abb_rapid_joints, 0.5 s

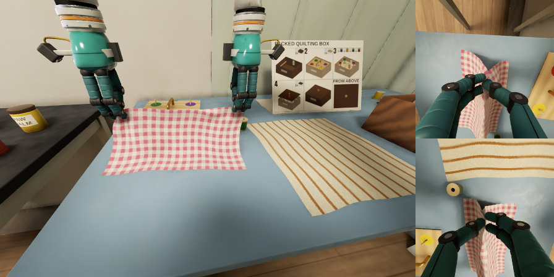R joints 97 48 -89 83 -81 76 53, 524 -142 123, 0 0 -100, -100 -1 0, 0, tips 0 -8 145, 12 8 146, -12 8 146. L joints 94 48 -85 83 -84 79 54, 524 148 124, 0 1 -100, 100 1 0, 0, tips 0 5 145, 12 -6 146, -12 -6 146. Torso joints 481. Base. Head -9 34. Camera 196 -13 254, 82 -12 -57, -15 -99 0
T_ROB_R: MoveAbsJ [96.7,47.5,-89.3,82.6,-81.2,76.2,53.1], vmax, fine, tool0;
T_ROB_R: g_MoveTo 0.0;
T_ROB_R: Set_thumb [0.0,-7.7,144.8];
T_ROB_R: Set_index [11.5,8.4,146.2];
T_ROB_R: Set_middle [-11.5,8.3,145.8];
T_ROB_L: MoveAbsJ [94.2,48.2,-85.4,83.4,-84.0,78.7,54.2], vmax, fine, tool0;
T_ROB_L: g_MoveTo 0.0;
T_ROB_L: Set_thumb [0.0,5.0,145.5];
T_ROB_L: Set_index [11.5,-6.2,146.5];
T_ROB_L: Set_middle [-11.5,-6.5,146.2];
Set_torso [481.4];
Set_base [0.0,0.0,0.0];
Set_head [-8.6,34.5];

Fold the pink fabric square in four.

T_ROB_R: MoveAbsJ [101.7,46.9,-86.5,76.3,-77.1,83.2,49.2], vmax, fine, tool0;
T_ROB_R: Set_thumb [0.0,10.0,135.5];
T_ROB_R: Set_index [11.5,-6.2,139.9];
T_ROB_R: Set_middle [-11.5,-5.1,140.0];
T_ROB_L: MoveAbsJ [99.5,47.1,-82.7,76.1,-80.0,85.5,48.8], vmax, fine, tool0;
T_ROB_L: Set_thumb [0.0,-15.2,134.4];
T_ROB_L: Set_index [11.5,8.9,139.2];
T_ROB_L: Set_middle [-11.5,7.9,139.6];
Set_base [0.0,-0.2,0.0];
Set_head [-8.4,34.3];
